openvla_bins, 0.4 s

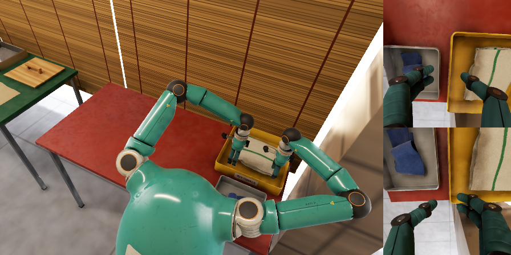R 374 198 1153, -4 70 72, 43 -64 64, 37, tips 0 -28 145, 12 26 146, -12 26 146. L 205 140 1209, -6 69 72, 44 -63 64, 51, tips 0 35 145, 12 -33 147, -12 -34 147. Base. Camera 1135, 4 -70 -72

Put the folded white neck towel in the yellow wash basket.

121 132 108 128 128 128 75 128 128 128 128 128 128 128 128 128 119 133 107 128 128 128 104 128 128 128 128 128 128 128 128 128 128 128 128
